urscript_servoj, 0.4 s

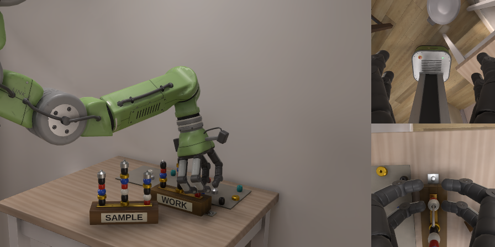R joints 60 -20 67 56 123 119 -62, 227 -596 874, -19 -22 -96, -75 66 0, 23, tips 18 -20 131, 18 19 130, -18 19 131, -18 -20 130. L joints -29 -13 87 39 120 148 -122, 459 -10 987, 0 0 -100, 0 -100 0, 126, tips 18 74 147, 18 -74 147, -18 -74 147, -18 74 147. Torso joints 744. Base. Camera -658 -377 1253, 96 -18 -23, -18 -98 3
servoj([1.0552, -0.3539, 1.1679, 0.9786, 2.1529, 2.0841, -1.0889]) # right
rq_move(208) # right
set_thumb([0.018, -0.020, 0.131]) # right
set_index([0.018, 0.019, 0.130]) # right
set_middle([-0.018, 0.019, 0.131]) # right
set_ring([-0.018, -0.020, 0.130]) # right
servoj([-0.4995, -0.2182, 1.5114, 0.6731, 2.0920, 2.5825, -2.1208]) # left
rq_move(0) # left
set_thumb([0.018, 0.074, 0.147]) # left
set_index([0.018, -0.074, 0.147]) # left
set_middle([-0.018, -0.074, 0.147]) # left
set_ring([-0.018, 0.074, 0.147]) # left
set_torso([0.744])
set_base([0.000, 0.000, 0.0000])

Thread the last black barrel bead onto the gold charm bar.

servoj([1.0575, -0.3626, 1.2201, 0.9742, 2.1206, 2.1382, -1.1378]) # right
rq_move(204) # right
set_thumb([0.018, -0.021, 0.131]) # right
set_index([0.018, 0.021, 0.131]) # right
set_middle([-0.018, 0.020, 0.131]) # right
set_ring([-0.018, -0.021, 0.131]) # right
set_base([0.000, 0.000, -0.0001])
